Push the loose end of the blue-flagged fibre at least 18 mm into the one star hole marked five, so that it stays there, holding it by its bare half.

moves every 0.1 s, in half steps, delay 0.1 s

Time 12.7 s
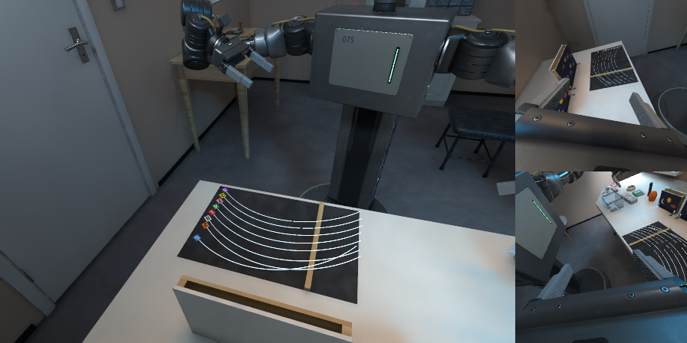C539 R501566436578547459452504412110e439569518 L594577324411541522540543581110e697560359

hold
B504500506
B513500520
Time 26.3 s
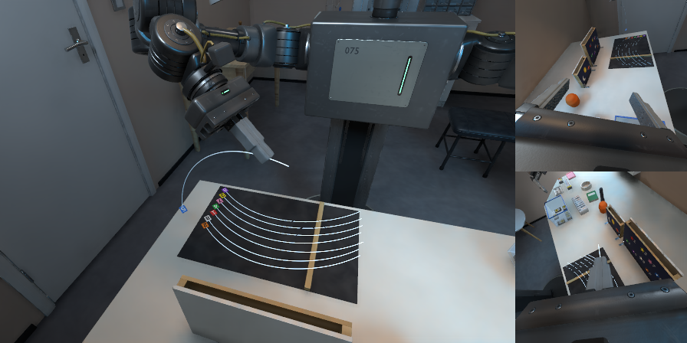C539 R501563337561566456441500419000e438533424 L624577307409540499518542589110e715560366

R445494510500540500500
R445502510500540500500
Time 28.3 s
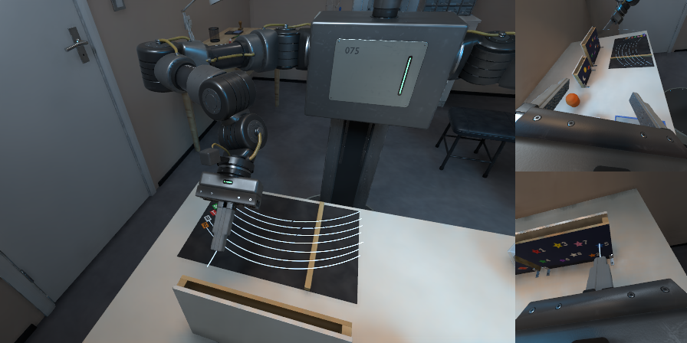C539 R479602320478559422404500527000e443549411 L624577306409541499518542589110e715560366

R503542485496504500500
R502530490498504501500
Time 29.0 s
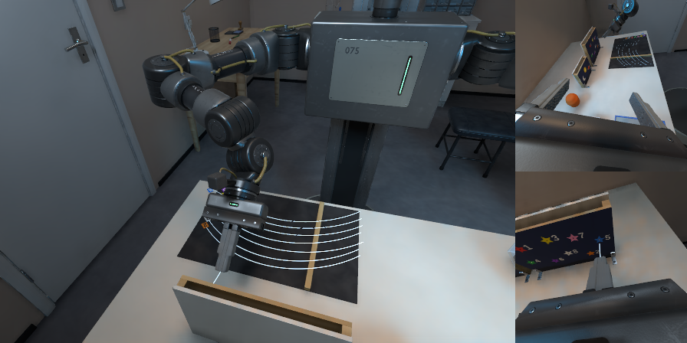C539 R480611317475558422405500530000e446556408 L624577306409541499518542589110e715560366

R498504492
R496508488
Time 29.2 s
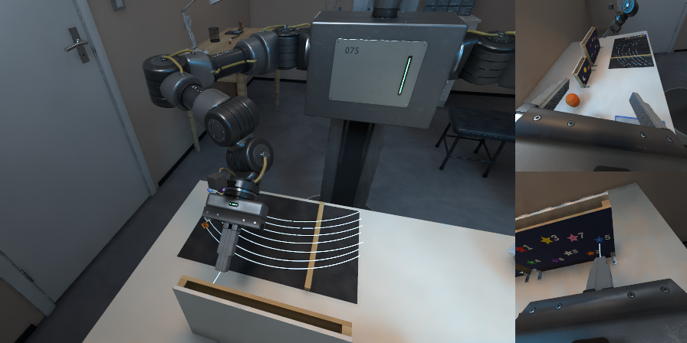C539 R480611317475557422405500530000e446556408 L624577307409541499518542589110e715560366

R495508487
R495508489
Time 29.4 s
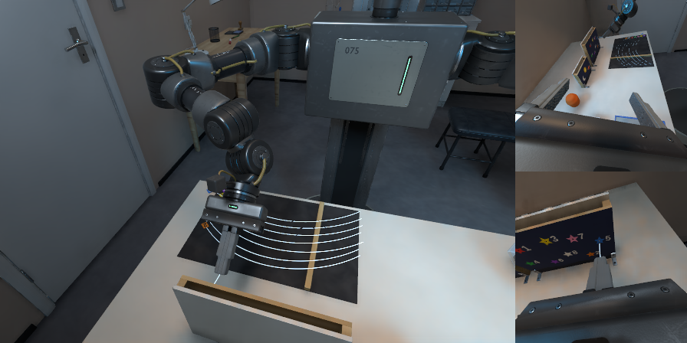C539 R479611316475558422405500530000e446557407 L624577306409541499518542589110e715560366

R496504493
R498502496
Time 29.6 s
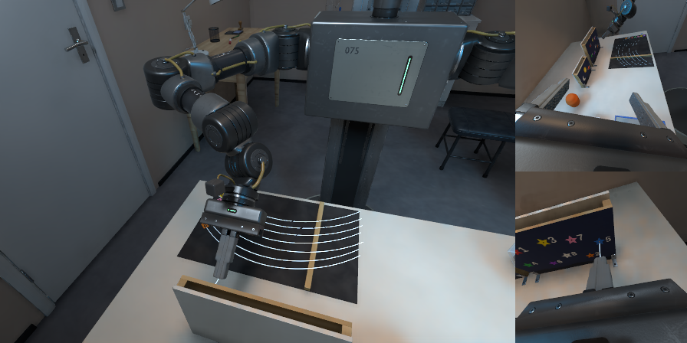C539 R479612315475558422405500530000e446557407 L624577306409541499518542589110e715560366

hold
hold
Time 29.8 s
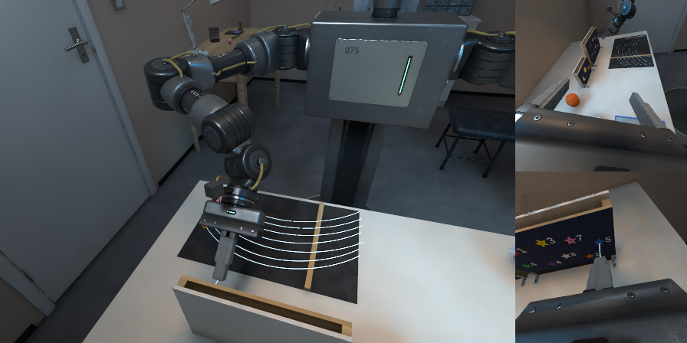C539 R479613314475558422405500530000e446558407 L624577306409541499518542589110e715560366

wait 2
R499500498
R500500496
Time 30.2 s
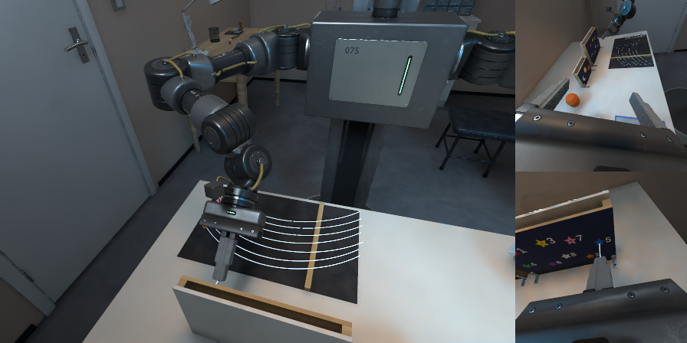C539 R479613314475558422405500530000e446558407 L624577306409541499518542589110e715560366

R500502496
R500502496
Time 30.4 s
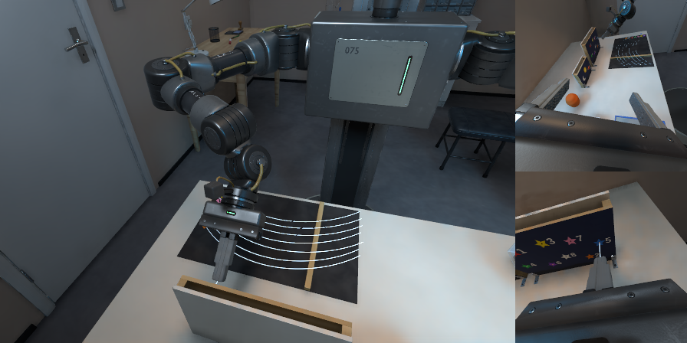C539 R479613314475558422405500530000e446558407 L624577307409541499518542589110e715560366

R498504496
R498502496
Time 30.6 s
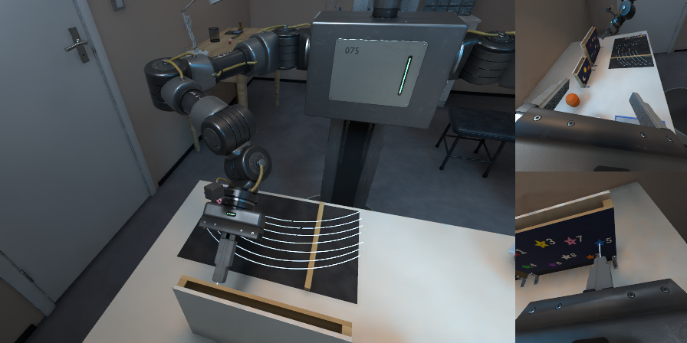C539 R479613313475558422405500530000e446558407 L624577306409541499518542589110e715560366

R498502496
R500500496
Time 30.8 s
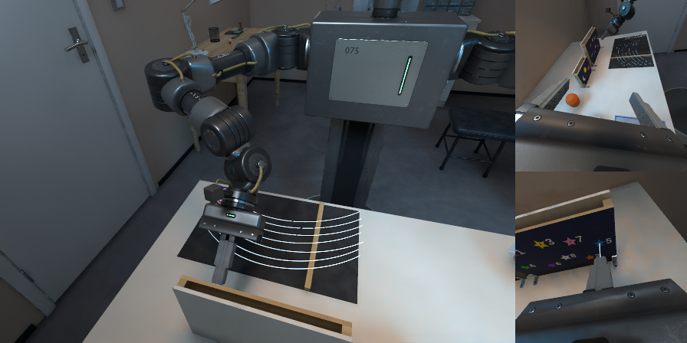C539 R478613313475558422405500530000e447558407 L624577306409541499518542589110e715560366

R500498496
R498498496
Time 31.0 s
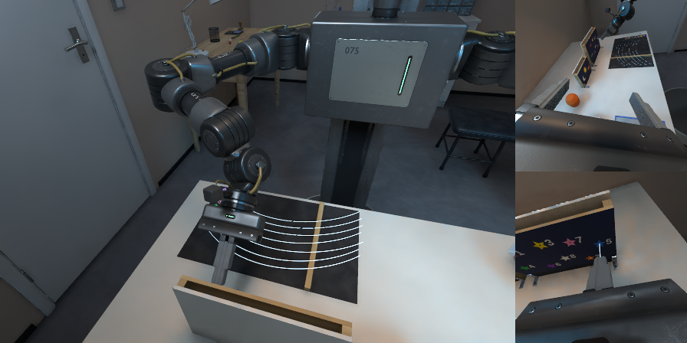C539 R478614312475558422405500530000e447558407 L624577306409541499518542589110e715560366

hold
R499498498
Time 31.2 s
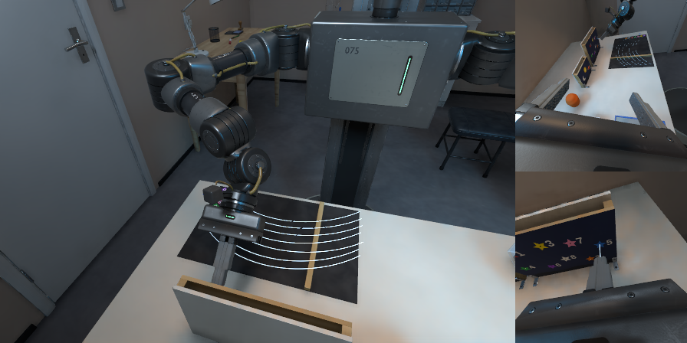C539 R478613312475558422405500530000e447558407 L624577306409541499518542589110e715560366

hold
hold
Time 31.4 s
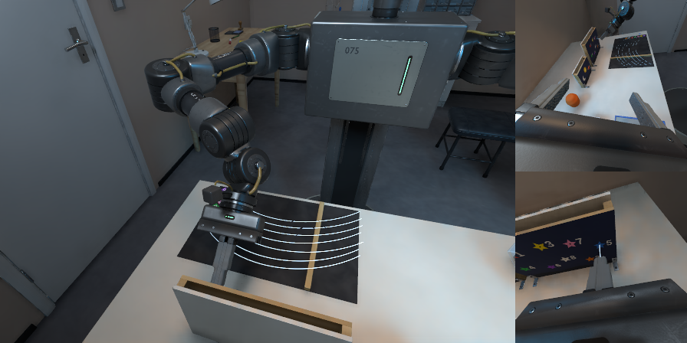C539 R478613312475558422405500530000e447558407 L624577306409541499518542589110e715560366

hold
hold
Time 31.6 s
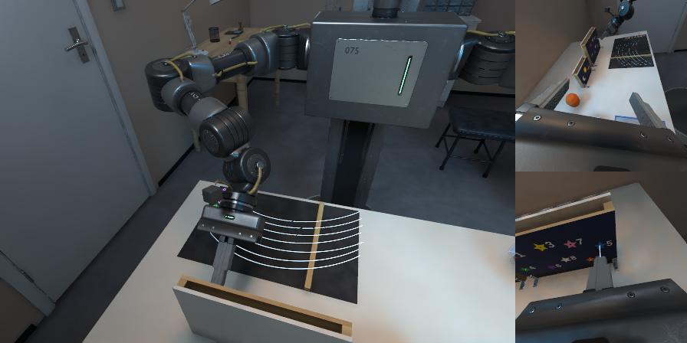C539 R478613312475558422405500530000e447558406 L624577306409541499518542589110e715560366

R498502496496500500500
R495502494492500502500
R493502490490500503500
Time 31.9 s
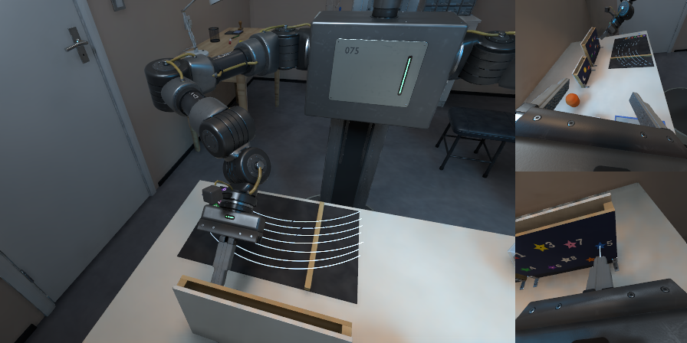C539 R478613311475557421405500530000e447558407 L624577306409541499518542589110e715560366

R493500490488500504500
R495502489488500504500
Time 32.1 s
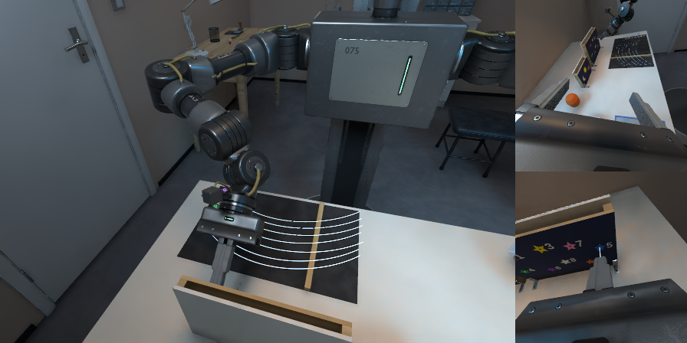C539 R477613310475554420405500530000e446560407 L624577306409541499518542589110e715560366

R495502491488500504500
R495500491490500503500
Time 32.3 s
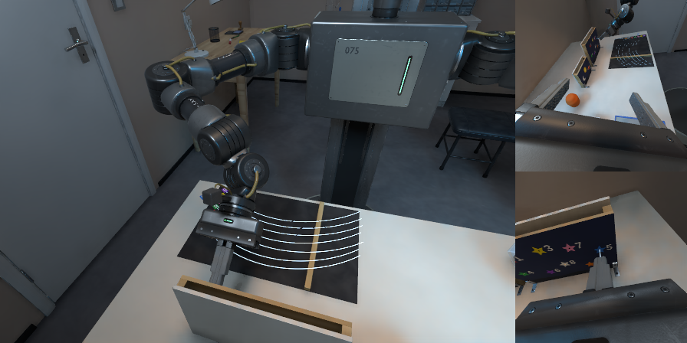C539 R477614309474551418405500530000e446561408 L624577306409541499518542589110e715560366

R497498495
R498498496496498502500
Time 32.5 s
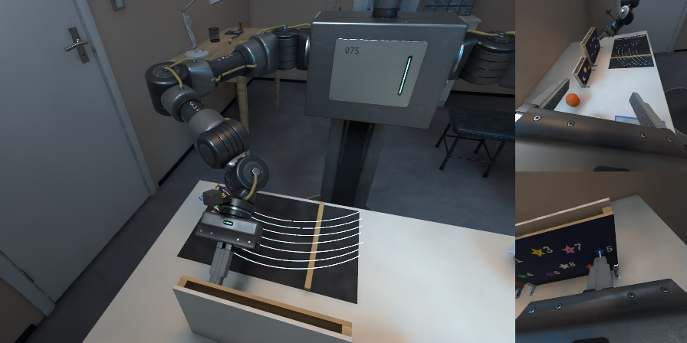C539 R476614309474548416405500530000e445562409 L624577306409541499518542589110e715560366

R501498497496498502500
R499500498
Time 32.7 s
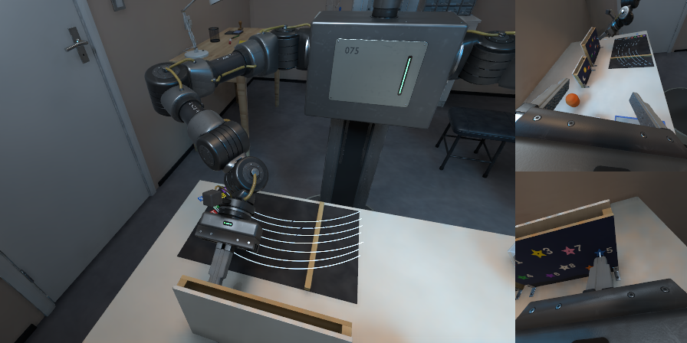C539 R476613308474547415405500530000e445562409 L624577306409541499518542589110e715560366

hold
hold
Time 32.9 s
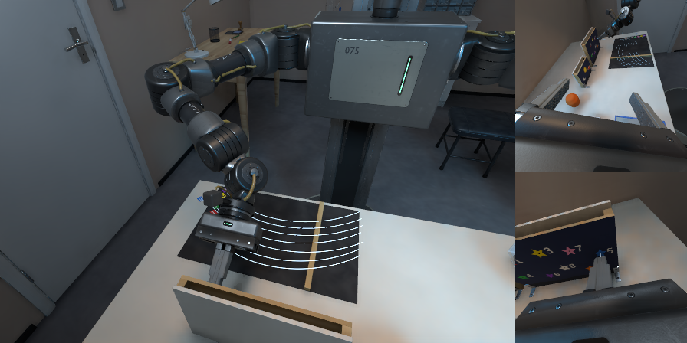C539 R476613308474545415404500529000e445562409 L624577306409541499518542589110e715560366

hold
R500500500500500500520
hold
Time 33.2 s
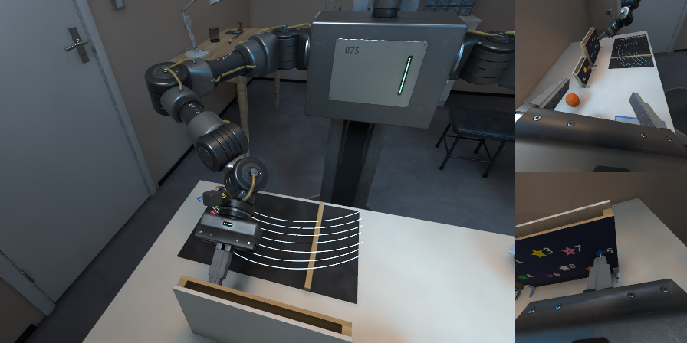C539 R476613308474545415404500529000e445562409 L624577307409541499518542589110e715560366

hold
hold
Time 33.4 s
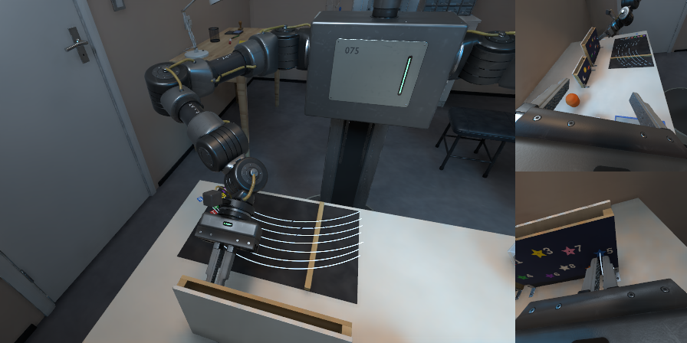C539 R476613308474545415404500529015e445562409 L624577306409541499518542589110e715560366

R503490505500500500540
R505472513500500500540
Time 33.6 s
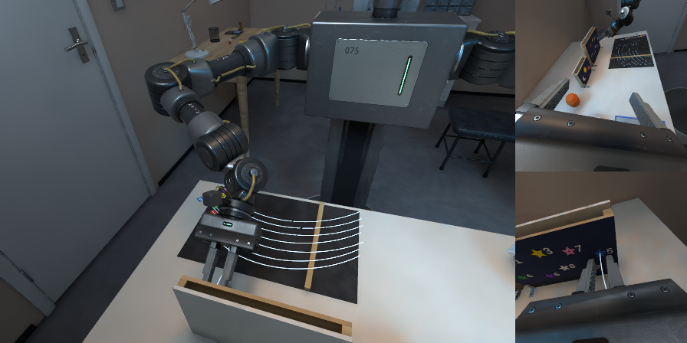C539 R476613308474545415404500529020e445562409 L624577306409541499518542589110e715560366

R508450529500500500536
R514436549
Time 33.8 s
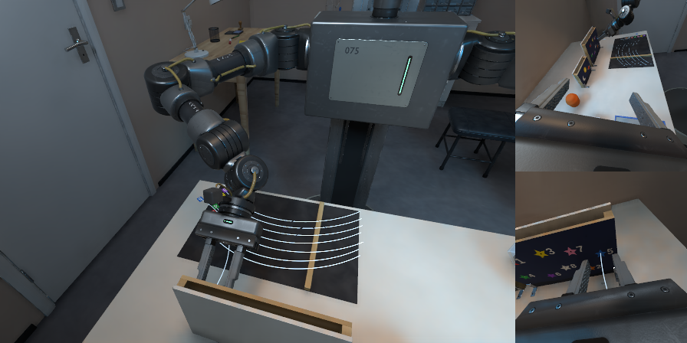C539 R477611309474546415404500529048e444561410 L624577306409541499518542589110e715560366

R522432565e496456509
R526432572
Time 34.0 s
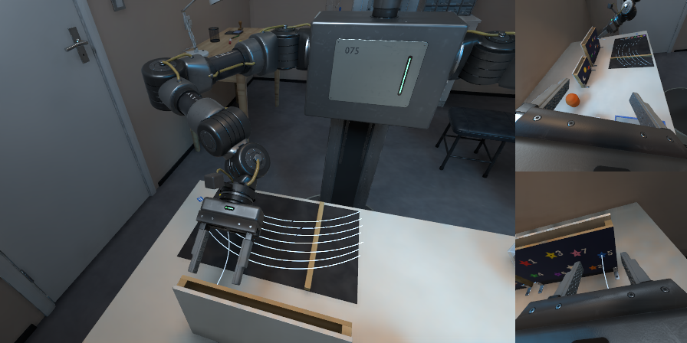C539 R478605313474545415404500529070e443558411 L624577306409541499518542589110e715560366

R521442568
R516454553e512446489
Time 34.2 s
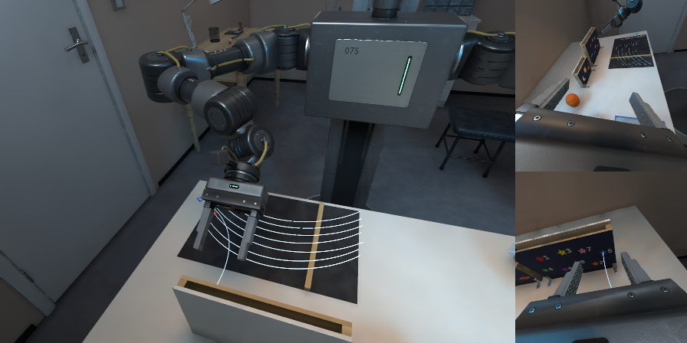C539 R480599320474545415404500529070e443553411 L624577307409541499518542589110e715560366

R508472534e513452486
R504486516e512468487
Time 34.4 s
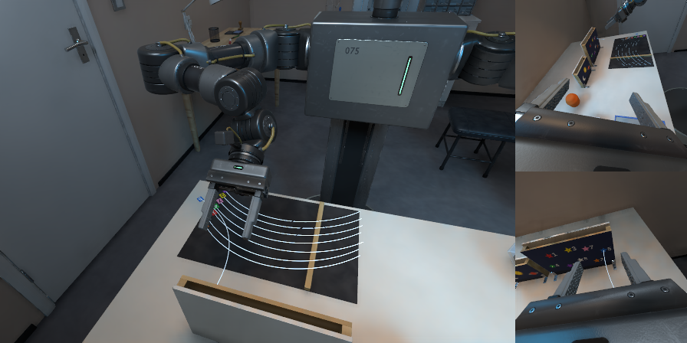C539 R482594326474545414404500529070e443549411 L624577307409540499518542589110e715560366

hold
hold
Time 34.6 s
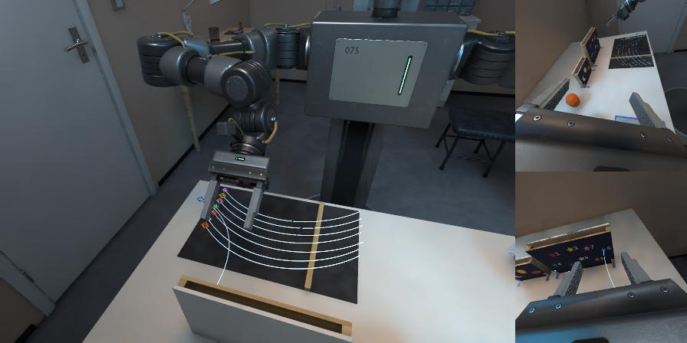C539 R483592328474545415404500529070e445545410 L624577307409540499518543589110e715560366

hold
hold
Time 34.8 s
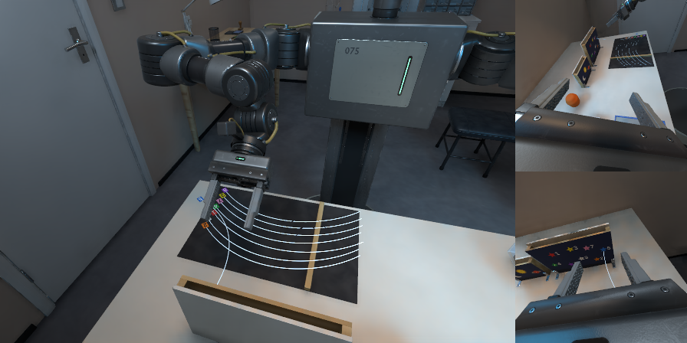C539 R483592328474545415404500529070e445545410 L624577306409541499518542589110e715560366

hold
hold
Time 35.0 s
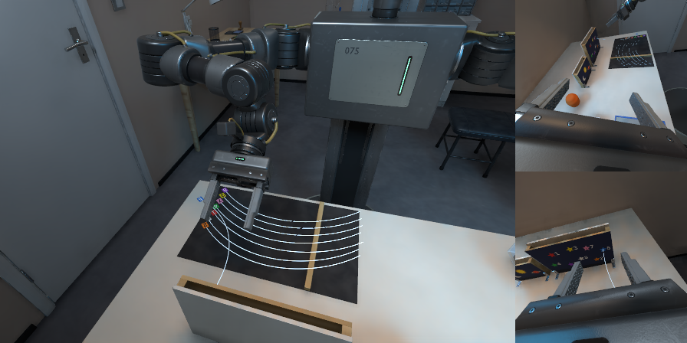C539 R482592328474545415404500529070e445545410 L624577307409541499518542589110e715560366

hold
hold
